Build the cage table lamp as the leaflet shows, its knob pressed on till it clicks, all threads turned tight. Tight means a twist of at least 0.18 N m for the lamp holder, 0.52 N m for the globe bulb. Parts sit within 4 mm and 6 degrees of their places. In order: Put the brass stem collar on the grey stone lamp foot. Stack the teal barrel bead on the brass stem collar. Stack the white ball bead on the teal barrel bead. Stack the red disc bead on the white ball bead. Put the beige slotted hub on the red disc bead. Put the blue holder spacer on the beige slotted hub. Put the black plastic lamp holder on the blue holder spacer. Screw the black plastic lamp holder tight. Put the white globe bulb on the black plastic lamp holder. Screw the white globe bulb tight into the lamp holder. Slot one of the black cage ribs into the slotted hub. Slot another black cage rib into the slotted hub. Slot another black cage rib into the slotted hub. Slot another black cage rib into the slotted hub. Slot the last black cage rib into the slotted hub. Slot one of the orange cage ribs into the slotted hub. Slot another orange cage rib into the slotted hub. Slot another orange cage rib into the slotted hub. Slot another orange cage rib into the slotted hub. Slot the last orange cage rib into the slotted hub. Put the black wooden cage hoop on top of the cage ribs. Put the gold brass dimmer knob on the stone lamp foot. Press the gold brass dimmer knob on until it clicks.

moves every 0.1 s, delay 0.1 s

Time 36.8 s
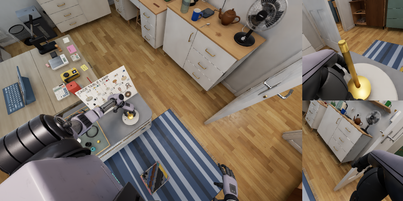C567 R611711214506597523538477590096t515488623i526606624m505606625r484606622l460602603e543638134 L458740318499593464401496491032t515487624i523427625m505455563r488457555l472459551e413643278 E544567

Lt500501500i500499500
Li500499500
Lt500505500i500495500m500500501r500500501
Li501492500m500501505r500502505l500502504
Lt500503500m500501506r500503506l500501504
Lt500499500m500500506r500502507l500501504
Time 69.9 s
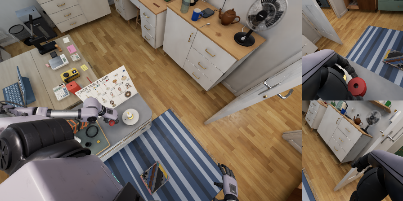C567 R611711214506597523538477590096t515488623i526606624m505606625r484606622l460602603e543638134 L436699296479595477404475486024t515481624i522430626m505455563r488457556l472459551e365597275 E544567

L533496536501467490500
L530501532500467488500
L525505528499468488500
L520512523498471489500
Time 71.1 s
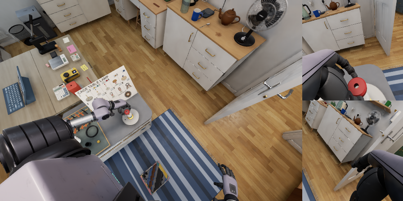C567 R611711214506597523538477590096t515488623i526606624m505606625r484606622l460602603e543638134 L456706316524594475437496423025t515482624i523430626m505455563r488457556l472460551e378622258 E544567

L500502500
L501503501
L502503501
L502503501500500501500
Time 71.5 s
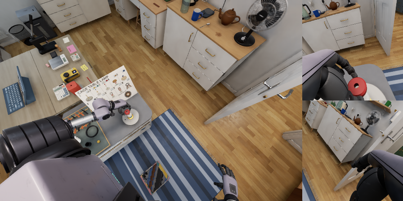C567 R611711214506597523538477590096t515488623i526606624m505606625r484606622l460602603e543638134 L456707317524594475437496423024t515482624i523430626m505456565r488458558l472461553e378623258 E544567

L501505501
L500505500
L500505500
L500505500
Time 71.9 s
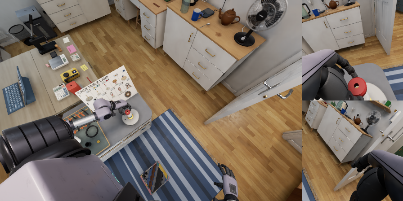C567 R611711214506597523538477590096t515488623i526606624m505606625r484606622l460602603e543638134 L457709317523594475437495423024t515482624i523430626m505456565r488458558l472461553e380625257 E544567

L500506500
L500505500
L500505500
L500505500
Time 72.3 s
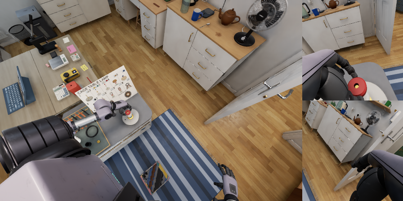C567 R611711214506597523538477590096t515488623i526606624m505606625r484606622l460602603e543638134 L457711317523594475437495423024t515482624i523430626m505456565r488458558l472461553e382627257 E544567

L500506500
L500505500
L500505500
L500505500
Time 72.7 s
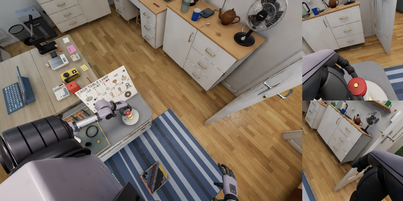C567 R611711214506597523538477590096t515488623i526606624m505606625r484606622l460602603e543638134 L457713317523594475437495423024t515482624i523430626m505456565r488458558l472461553e383628256 E544567

L500505500
L500505500
L500506500
L500506500
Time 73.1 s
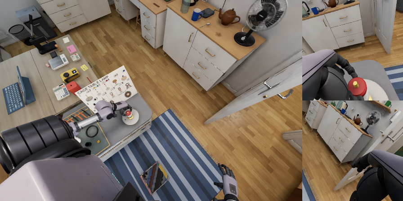C567 R611711214506597523538477590096t515488623i526606624m505606625r484606622l460602603e543638134 L457716317523594475437495423024t515482624i523430626m505456565r488458558l472461553e385630255 E544567

L500505500
L500505500
L500505500
L500505500
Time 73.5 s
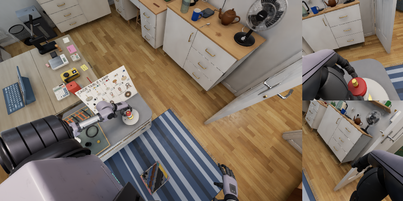C567 R611711214506597523538477590096t515488623i526606624m505606625r484606622l460602603e543638134 L457718317523594475437495423024t515482624i523430626m505456565r488458558l472461553e386631255 E544567

L499505500
L499505500
L500505500
L500505500
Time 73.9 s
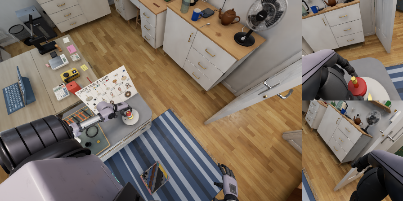C567 R611711214506597523538477590096t515488623i526606624m505606625r484606622l460602603e543638134 L457720317523594475437495423024t515482624i523430626m505456565r488458558l472461553e387632255 E544567

L500503500
hold
hold
Lt500496500i500504499
Lt500501500i500501500
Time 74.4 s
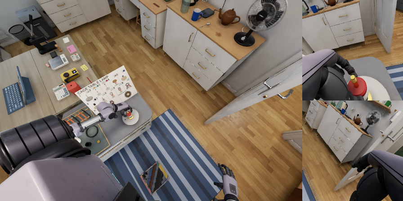C567 R611711214506597523538477590096t515488623i526606624m505606625r484606622l460602603e543638134 L457721317523594475437495423024t515482624i523430626m505456565r488458558l472461553e388633255 E544567

Li500499500
hold
Lt500501500i500499500
Li500499500
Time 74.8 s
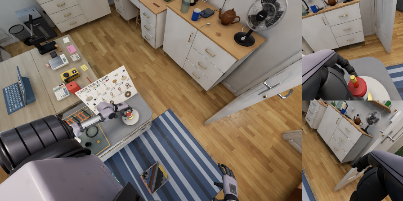C567 R611711214506597523538477590096t515488623i526606624m505606625r484606622l460602603e543638134 L457721317523594475437495423027t515483624i523428626m505456565r488458558l472461553e388633255 E544567

Lt500505500i500495500
Li501493500m500501505r500501504l500501503
Lt500503500m500500506r500501505l500501504
Lt500499500i500498499m500500506r500501506l500501505
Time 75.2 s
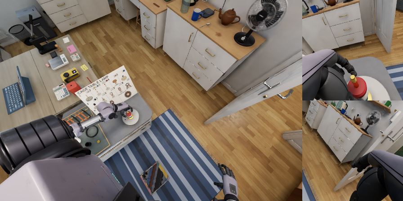C567 R611711214506597523538477590096t515488623i526606624m505606625r484606622l460602603e543638134 L457721317523594475437495423033t515487625i523422626m505457567r488459560l473461554e388633255 E544567

Lm500500505r500501504l500501504
Lr500501503
hold
Lr500500501l500500501
hold
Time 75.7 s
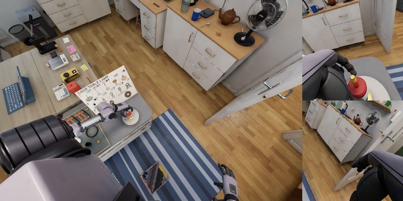C567 R611711214506597523538477590096t515488623i526606624m505606625r484606622l460602603e543638134 L457721317523594475437495423032t515486625i523422625m505457574r489460566l473462559e388633255 E544567

hold
L499497501
L498491503m500500501
L496486504
L495483504
L496484504
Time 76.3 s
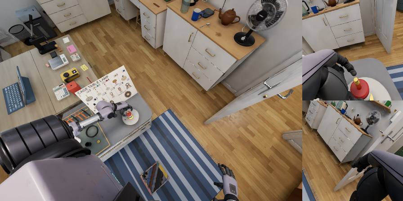C567 R611711214506597523538477590096t515488623i526606624m505606625r484606622l460602603e543638134 L456718318523594475437495423032t515486625i523422625m505457574r489460566l473462560e386630256 E544567

L498488503
L499493502
hold
hold
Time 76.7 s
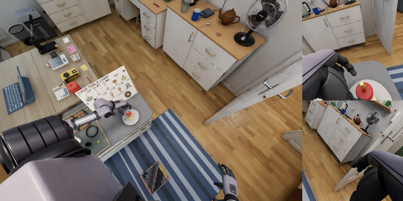C567 R611711214506597523538477590096t515488623i526606624m505606625r484606622l460602603e543638134 L455712319523594475437495423032t515486625i523422625m505457575r489460566l473462560e381626259 E544567

hold
hold
Lt500506501i501491500m500499505r500500501
Lt499523499i503472495m500486524r500499513l500501506
Lt500540491i504458487m500451539r499475541l499492529
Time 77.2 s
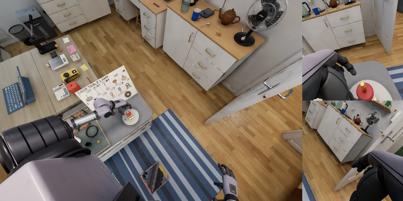C567 R611711214506597523538477590096t515488623i526606624m505606625r484606622l460602603e543638134 L455712319523594475437495423038t515489625i524417626m505456578r489460567l473462560e381626259 E544567

Lt501540486i504461483m500427529r494429543l492457544
Lt501530483i503472483m500430508r492412521l483416518
Lr494438499l484424496
Lm500479492r497470488
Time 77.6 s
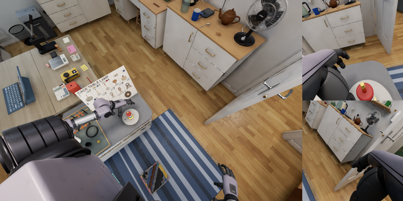C567 R611711214506597523538477590096t515488623i526606624m505606625r484606622l460602603e543638134 L455712319523594475437495423096t517522617i529371607m505381612r483385612l461401602e381626259 E544567

Lm500490495r499489493
Lt499507493l499495493
hold
L498500499500501500500t499498501i500502502m500502502r500501502l500501502
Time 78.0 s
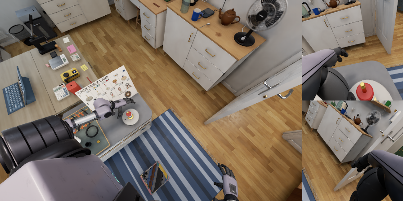C567 R611711214506597523538477590096t515488623i526606624m505606625r484606622l460602603e543638134 L455712319523594475437495423096t515537607i529368604m505367606r481367602l456377584e381626259 E544567

L491499496502506503500i499505505m500505505r501505505l501502503
L482499492504512508500t500497502
L473499488506518512500i500501500m500501500l500501502
L468498485508523513500t500495503i500501500m500501500
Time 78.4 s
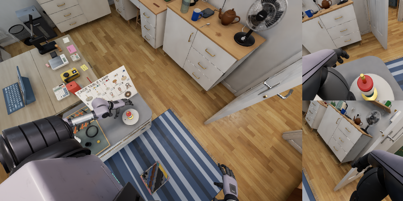C567 R611711214506597523538477590096t515488623i526606624m505606625r484606622l460602603e543638134 L449712317513596477428493431096t515534609i528372609m505371610r482372606l456378586e379623260 E544567

L464498482508527515500t500499500i500501501m500501501
L463499480507528515500
L463501479506530515500t500502499
L464502478504530514500i500501501
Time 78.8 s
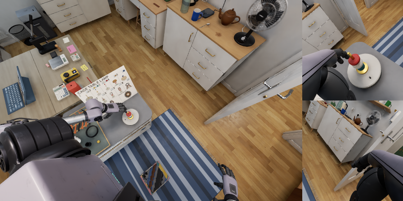C567 R611711214506597523538477590096t515488623i526606624m505606625r484606622l460602603e543638134 L432712309484598489409481463096t515532610i528373609m505372610r482372607l456380588e371613262 E544567

L465502477503530514500
L466503477502531513500
L467504477500531512500
L467504477499531513500
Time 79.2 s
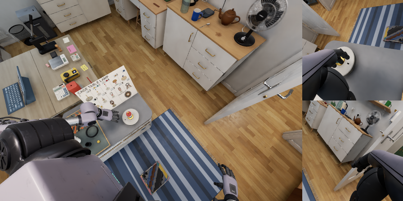C567 R611711214506597523538477590096t515488623i526606624m505606625r484606622l460602603e543638134 L417713300464593506407463505096t515534610i528374610m505372611r482372607l456380588e366605262 E544567

L466504477498530513500
L466505476497531513500
L467505478495531512500
L467506477494530512500
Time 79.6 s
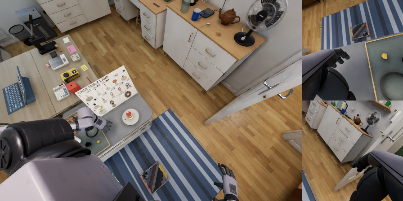C567 R611711214506597523538477590096t515488623i526606624m505606625r484606622l460602603e543638134 L402714290454586523428448546096t515534610i528374610m505372611r482372607l456380588e365604256 E544567

L467506477493530512500
L467506476492531512500
L468506478492530512500
L467506478491530513500
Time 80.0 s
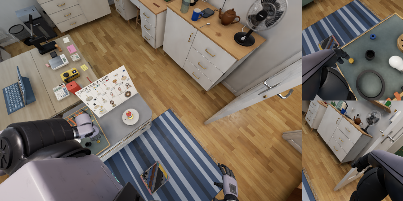C567 R611711214506597523538477590096t515488623i526606624m505606625r484606622l460602603e543638134 L388716281453581536466446577096t515534610i528374610m505372611r482372607l456380588e367607245 E544567

L468507477490530513500
L468507478490530512500
L469506479490529512500
L469506480489529512500
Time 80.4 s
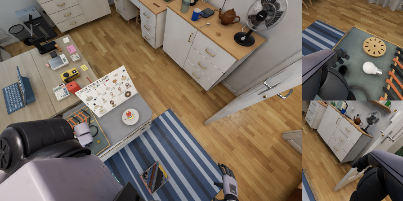C567 R611711214506597523538477590096t515488623i526606624m505606625r484606622l460602603e543638134 L374719272457579544513457589096t515534610i528374610m505372611r482372607l456380588e373611231 E544567

L470507480488529512500
L470507480488528512500
L471507481487528511500
L471507481486529511500
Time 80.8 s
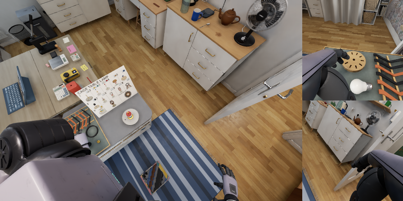C567 R611711214506597523538477590096t515488623i526606624m505606625r484606622l460602603e543638134 L361722263463580546556479580096t515534610i528374610m505372611r482372607l456380588e378613221 E544567

L472507482486529510500
L473507483486529509500
L474507484485528507500
L475507485484528505500
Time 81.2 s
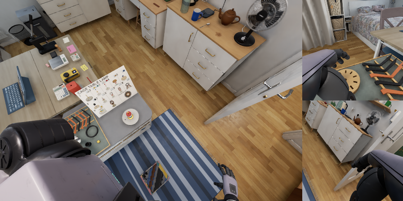C567 R611711214506597523538477590096t515488623i526606624m505606625r484606622l460602603e543638134 L349725255471586542586505550096t515534610i528374610m505372611r482372607l456380588e382614215 E544567

L476507486483529504500
L477507487483528503500
L480507489482527501500
L482507491481527499500
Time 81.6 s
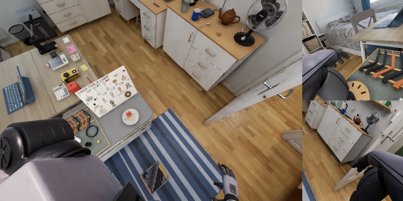C567 R611711214506597523538477590096t515488623i526606624m505606625r484606622l460602603e543638134 L339729249481594529598517507096t515534610i528374610m505372611r482372607l456380588e382613215 E544567

L484507493481526498500
L486508494483522498500
L490512496487516498500
L494515498492511499500
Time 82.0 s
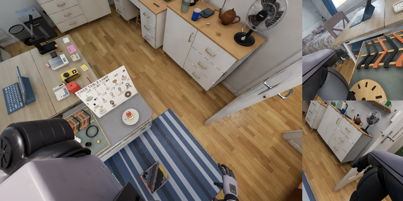C567 R611711214506597523538477590096t515488623i526606624m505606625r484606622l460602603e543638134 L333732245491599508594511468096t515534610i528374610m505372611r482372607l456380588e378612219 E544567

L497510500496505499500
L499503500
hold
hold
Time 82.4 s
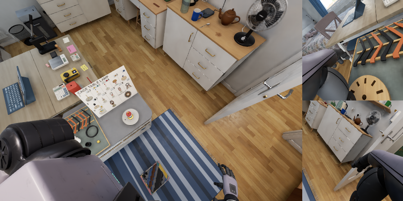C567 R611711214506597523538477590096t515488623i526606624m505606625r484606622l460602603e543638134 L332736244492600504592508461096t515534610i528374610m505372611r482372607l456380588e379615223 E544567

L500508500500500501500
L499516500
L500519501
L498518501
